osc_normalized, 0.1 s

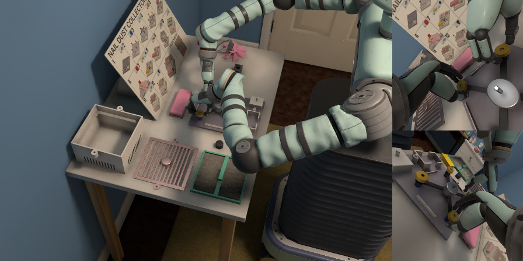R 535 -53 46, -1 0 -100, -16 99 0, 29, tips 13 19 104, 20 60 105, 5 60 105. L 535 57 47, -1 -1 -100, -100 -4 1, 30, tips 13 -18 104, 20 -60 105, 6 -61 106. Base. Camera 287 992 1166, 17 -60 -78, -96 -28 1

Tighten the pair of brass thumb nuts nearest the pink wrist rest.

[0.000, 0.000, 0.000, 0.003, -0.002, 0.020, 0.52, 0.000, 0.006, 0.000, 0.000, -0.006, 0.000, 0.000, -0.008, 0.001, 0.000, 0.003, -0.002, -0.002, -0.006, 0.016, 0.52, 0.000, 0.000, 0.000, 0.000, 0.007, 0.000, 0.000, 0.006, 0.000, 0.000, 0.000, 0.000]
